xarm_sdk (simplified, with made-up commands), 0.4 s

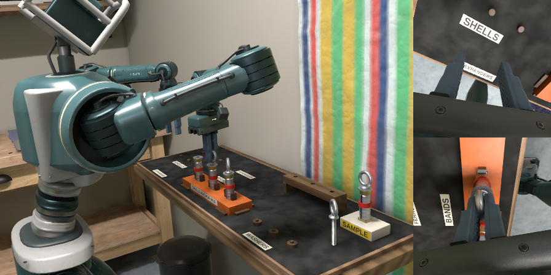R 373 -32 136, 0 0 -100, -97 -23 0, 8. L 405 297 144, 1 0 -100, 25 -97 1, 42. Base. Camera -151 -1025 484, 44 86 -25, 88 -48 -8
right.set_servo_cartesian([373.1, -31.6, 135.5, -179.9, 0.0, -76.5])
right.set_gripper_position(60)
left.set_servo_cartesian([405.0, 297.2, 144.1, 179.7, -0.3, 14.5])
left.set_gripper_position(325)
base.move(0.0, 0.0, 0.0)

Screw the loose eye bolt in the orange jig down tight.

right.set_servo_cartesian([372.4, -31.5, 134.5, -180.3, -0.2, -131.9])
right.set_gripper_position(53)
left.set_servo_cartesian([405.0, 297.1, 143.7, 179.7, -0.3, 14.4])
base.move(-0.2, 0.2, 0.0)
